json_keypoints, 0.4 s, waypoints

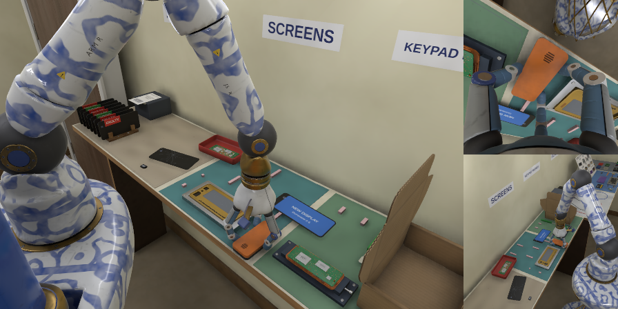R 95 -385 834, 0 0 -100, 79 61 0, 62, tips 0 -40 147, 32 21 146, -33 21 146. Base. Camera -416 -290 1360, 85 -8 -51, -10 -100 -1
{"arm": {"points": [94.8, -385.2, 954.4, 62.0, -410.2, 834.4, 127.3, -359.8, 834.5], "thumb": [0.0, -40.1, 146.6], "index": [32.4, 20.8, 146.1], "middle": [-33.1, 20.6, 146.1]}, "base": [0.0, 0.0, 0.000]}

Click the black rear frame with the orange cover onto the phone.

{"arm": {"points": [95.0, -385.5, 969.1, 68.1, -405.5, 849.1, 121.1, -364.5, 849.1], "thumb": [0.0, -32.2, 144.6], "index": [27.9, 16.4, 145.2], "middle": [-28.4, 16.5, 145.2]}}
